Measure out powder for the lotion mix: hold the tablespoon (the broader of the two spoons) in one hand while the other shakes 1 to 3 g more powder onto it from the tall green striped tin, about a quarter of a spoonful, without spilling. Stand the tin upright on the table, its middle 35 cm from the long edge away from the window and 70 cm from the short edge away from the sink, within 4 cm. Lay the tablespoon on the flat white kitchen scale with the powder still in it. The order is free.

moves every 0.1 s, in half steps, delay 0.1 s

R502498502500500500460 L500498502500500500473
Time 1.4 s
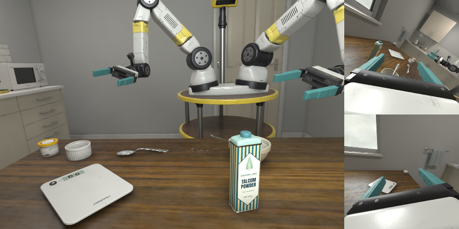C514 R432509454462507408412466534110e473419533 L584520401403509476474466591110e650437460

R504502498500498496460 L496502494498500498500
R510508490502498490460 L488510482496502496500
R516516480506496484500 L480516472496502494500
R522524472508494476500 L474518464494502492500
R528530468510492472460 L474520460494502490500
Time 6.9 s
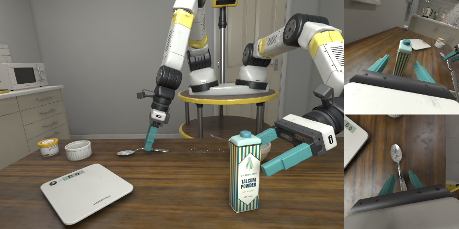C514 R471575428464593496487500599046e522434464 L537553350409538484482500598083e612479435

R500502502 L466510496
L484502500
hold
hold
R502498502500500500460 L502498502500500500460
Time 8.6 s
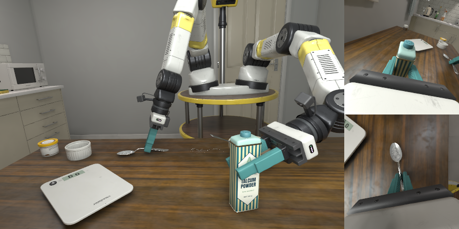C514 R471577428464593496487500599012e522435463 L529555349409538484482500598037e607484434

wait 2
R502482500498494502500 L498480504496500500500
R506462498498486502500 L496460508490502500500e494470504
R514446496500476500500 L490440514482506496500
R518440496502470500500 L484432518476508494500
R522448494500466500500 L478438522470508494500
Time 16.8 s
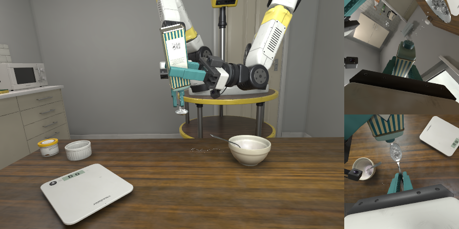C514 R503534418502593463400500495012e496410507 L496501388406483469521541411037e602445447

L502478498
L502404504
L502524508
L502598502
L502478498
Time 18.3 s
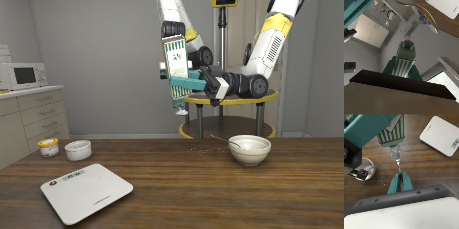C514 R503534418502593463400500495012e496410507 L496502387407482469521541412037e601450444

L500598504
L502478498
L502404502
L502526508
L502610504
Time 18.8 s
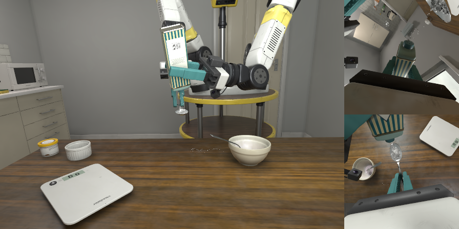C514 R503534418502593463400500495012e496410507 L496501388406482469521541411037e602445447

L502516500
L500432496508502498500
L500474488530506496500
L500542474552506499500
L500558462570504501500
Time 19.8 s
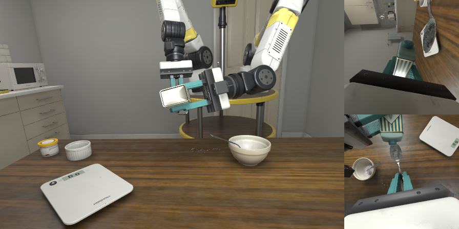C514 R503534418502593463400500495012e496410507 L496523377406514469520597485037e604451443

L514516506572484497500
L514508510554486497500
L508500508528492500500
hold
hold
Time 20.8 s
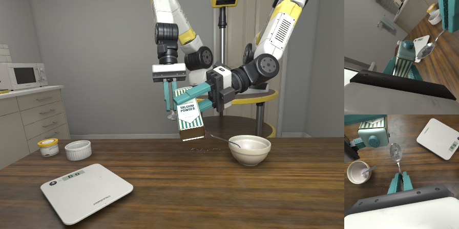C514 R496537412502593464400500494012e491414504 L502527376410530467512588546037e607446446

R448516461500498500500 L530506492524482514500
R448514461 L532506492526482514500
R450516463498498502500 L530506492526482514500
R450516461498498502500 L530506492524482514500
R450516461 L532506494524482514500
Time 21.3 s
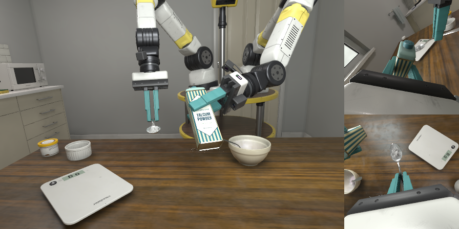C514 R481542401503593464400500492012e480425498 L510530373413528458492574567037e613448445

R450516463500498500500e474548470 L532506492524482514500
R450516463 L532506492524482512500
R450516461498498500500 L530508492526482512500
R450518461498498502500 L530508492526480514500
R450520463 L532508494524480514500
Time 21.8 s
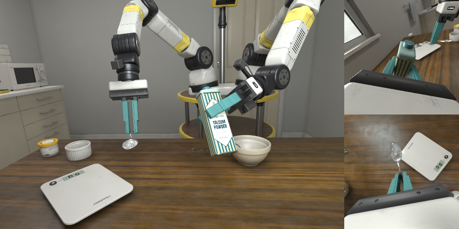C514 R466547389504593464401500490012e471439492 L518533370418529450470553579037e618448445

R452522463 L534508492524482514500
R454526465498498500500 L534512492526482514500
R456528465 L532518492526482514500
R454532467 L534526492524482512500
R456536467500498502500 L536532492524482512500
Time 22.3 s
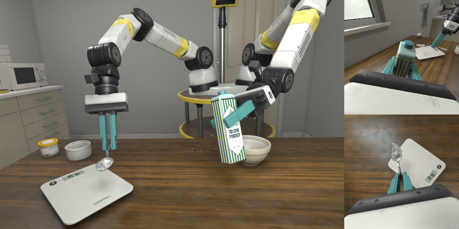C514 R452555379505593464401500488012e466455484 L527537368424532443450527582037e623449445

R458536467 L538538492526480514500e524530490
R460536468 L538544492526482514500
R466542472 L532548494520486510500
R474546480 L524548496514488508500
R486540490 L514540498508492504500
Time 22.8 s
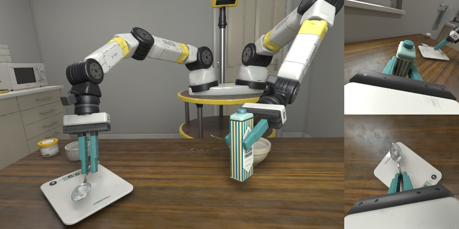C514 R441567370505593465401500487012e466475475 L536550365430537439435503576037e629456442

R498528500 L506530500
R502512504 L500516502
R502502502
hold
L502498502
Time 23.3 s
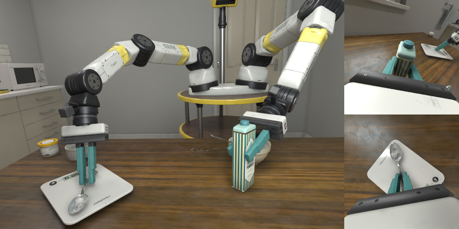C514 R440573369504593464401499488012e467482473 L537555365431538438434501575037e628461440

hold
hold
R502498502500498500526 L502498502500500500534
hold
hold
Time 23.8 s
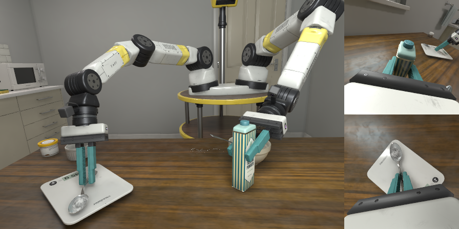C514 R439573369504593464401500487012e467483473 L537555365431538439434500575037e629461440

hold
hold
hold
R502494504 L502498504
R502480504 L510494512
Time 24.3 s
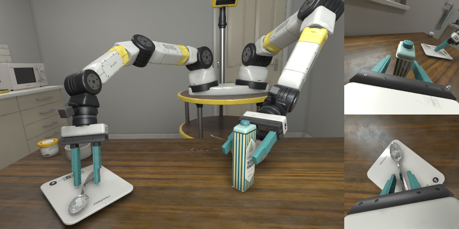C514 R440573369504593464401500487038e467483472 L537555365431538439434500575071e629461440

R504462504 L522488520
R510440514 L536480530
R516426526 L544474539e542476519
R520424536 L551464545e548468525
R524432540 L555460547e544458531
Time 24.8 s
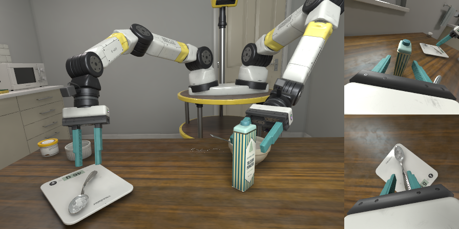C514 R442559373504593464401499487038e465472477 L546551372431538438433501575071e635455444

R520448534 L547460543e536458532
R514466524 L538462536e530466530
R508484512 L526470526e522476522
L518480516e514486514
L508490508e506496506
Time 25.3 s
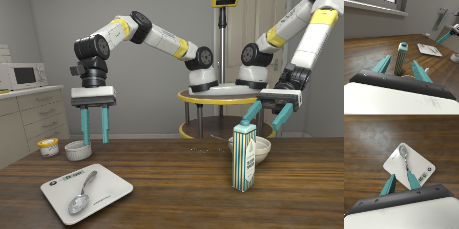C514 R445549379504593464401499487038e464458485 L556541382431538438434501575071e644444453

Le502502500
L502498502
hold
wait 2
R502496502
hold
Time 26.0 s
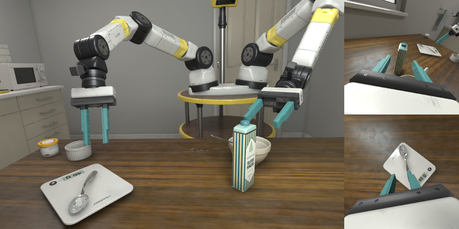C514 R445549379504593464401500487038e464458485 L557541382431538438434501575071e645442454

hold
hold
hold
hold
hold
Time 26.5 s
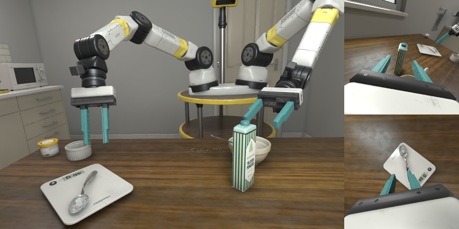C514 R445549379504593464401500487038e464458485 L557541382431538439434501575071e645442454

hold
hold
hold
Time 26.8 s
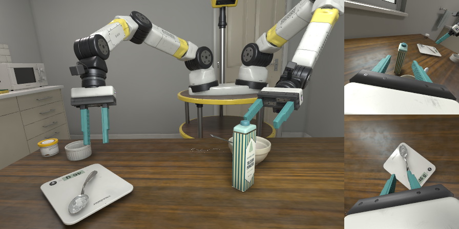C514 R445549379504593464401500487038e464458485 L557541382431538439434501575071e645442454

hold
hold
hold
hold
hold
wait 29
done
